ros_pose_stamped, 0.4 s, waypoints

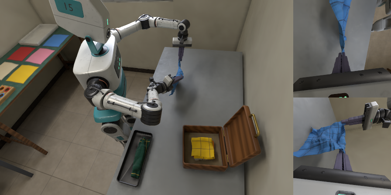R 513 23 203, 74 61 -29, 40 -5 91, 2. L 540 229 188, -9 -4 -99, -99 10 9, 2. Base. Camera 380 -800 1052, -9 63 -77, 99 -3 -15
right_pose: {position: {x: 0.5130, y: 0.0234, z: 0.2030}, orientation: {x: 0.447, y: 0.669, z: 0.569, w: 0.170}}
right_gripper: {position: 0.0019}
left_pose: {position: {x: 0.5403, y: 0.2292, z: 0.1881}, orientation: {x: 0.669, y: -0.741, z: -0.017, w: 0.048}}
left_gripper: {position: 0.0019}
base: {forward: 0.0000, left: 0.0000, turn_left: 0.000}

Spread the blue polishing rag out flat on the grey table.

right_pose: {position: {x: 0.5338, y: 0.0210, z: 0.1736}, orientation: {x: 0.452, y: 0.655, z: 0.572, w: 0.198}}
right_gripper: {position: 0.0000}
left_pose: {position: {x: 0.5614, y: 0.2275, z: 0.1589}, orientation: {x: 0.670, y: -0.741, z: -0.016, w: 0.050}}
left_gripper: {position: 0.0003}
